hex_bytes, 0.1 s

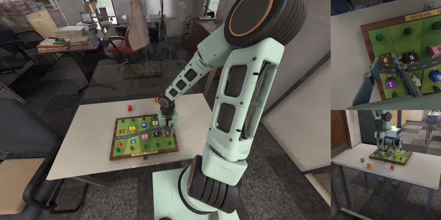R 14 632 344, 1 100 -5, -98 0 -20, 33. Base. Camera 1412, 0 77 64, 100 0 0

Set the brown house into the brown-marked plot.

8097FE8077F27DC800D36800800800
